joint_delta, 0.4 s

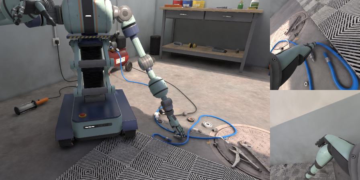R joints 81 49 -66 131 25 -99 131, 552 -207 796, 74 36 -57, 56 -80 22, 96, tips 15 -12 123, 21 106 124, 4 106 125, -13 107 122. L joints 9 23 -1 27 21 -24 31, 308 499 42, -19 -19 -96, -64 -72 27, 29, tips 56 -104 75, 27 -143 97, 5 -153 102, -18 -145 97. Torso joints 6. Camera 1337 -35 844, -89 23 -39, 24 97 3

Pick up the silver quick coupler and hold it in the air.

R500500500499500500500500 L497492499489517502485501t500500500m500500501r500501500
